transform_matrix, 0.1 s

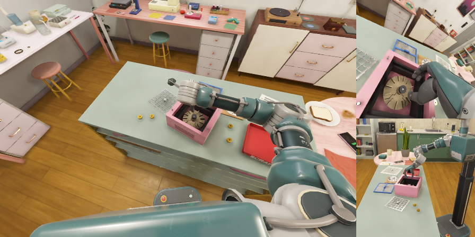R 505 -134 145, 1 2 -100, 66 -75 -1, 37, tips 15 21 125, 24 73 125, 7 73 125, -10 40 66, -21 40 59. Base. Head -5 58. Camera 122 -9 666, 53 -4 -85, -9 -100 0
matrix: 0.750 0.661 0.009 0.505 0.661 -0.750 0.017 -0.134 0.018 -0.007 -1.000 0.145; gripper: 0.037; thumb: 0.015 0.021 0.125; index: 0.024 0.073 0.125; middle: 0.007 0.073 0.125; ring: -0.010 0.040 0.066; little: -0.021 0.040 0.059
base: 0.000 0.000 0.000
head: -0.086 1.012

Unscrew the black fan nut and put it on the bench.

matrix: 0.750 0.661 0.009 0.505 0.661 -0.750 0.016 -0.134 0.017 -0.007 -1.000 0.139; ring: -0.010 0.041 0.066; little: -0.022 0.040 0.058
head: -0.084 1.009
